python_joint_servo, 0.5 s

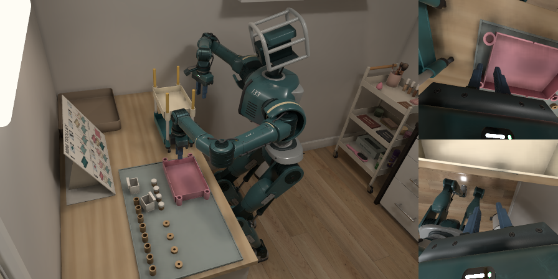R joints 107 58 -82 134 -69 99 49, 302 -197 223, 1 0 -100, 48 -88 0, 34. L joints 86 27 -93 99 -94 85 -100, 448 72 70, 1 -1 -100, -14 99 -1, 26. Torso joints 345. Base. Camera 604 1201 1049, -20 -76 -61, -98 20 7
right.servo_j([1.866, 1.017, -1.439, 2.339, -1.199, 1.727, 0.858])
right.gripper.move(0.034)
left.servo_j([1.506, 0.471, -1.621, 1.724, -1.646, 1.492, -1.744])
left.gripper.move(0.026)
torso.move(0.345)
base.move(0.000, 0.000, 0.000)

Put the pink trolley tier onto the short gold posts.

left.servo_j([1.439, 0.463, -1.667, 1.696, -1.727, 1.423, -1.750])
